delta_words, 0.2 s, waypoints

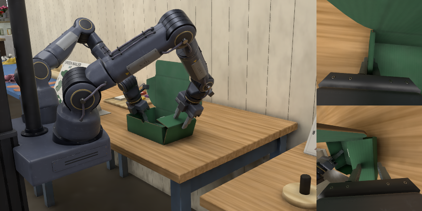R 74 442 1350, -35 84 42, 54 55 -64, 48. L -84 510 1563, 30 92 25, 64 0 -77, 9. Base. Camera 531, -1 27 96, 100 4 0

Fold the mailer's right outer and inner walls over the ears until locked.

R left 15 down 3 away 20 tipnear 1 tipright 3 open 1 L right 1 down 8 away 2 tipaway 1 tipright 2 close 9 B500500500
